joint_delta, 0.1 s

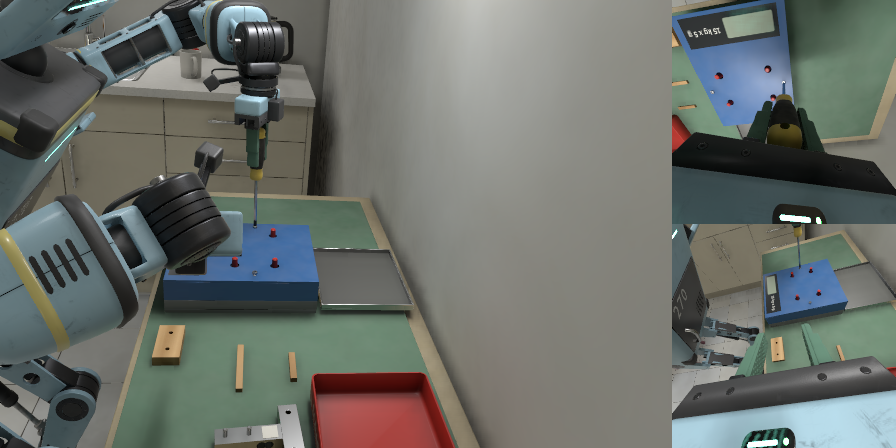R joints 105 82 -61 117 -39 71 -59, 409 -262 1037, 0 83 -56, 100 0 1, 48. L joints 150 27 -101 98 -65 88 47, 489 99 1029, 2 0 -100, 36 93 0, 33. Torso joints 354. Base. Camera 463 -921 1393, 17 89 -43, 99 -14 9

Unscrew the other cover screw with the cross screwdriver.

R500499500499500500500500 L526492463502519476781468 B500500500
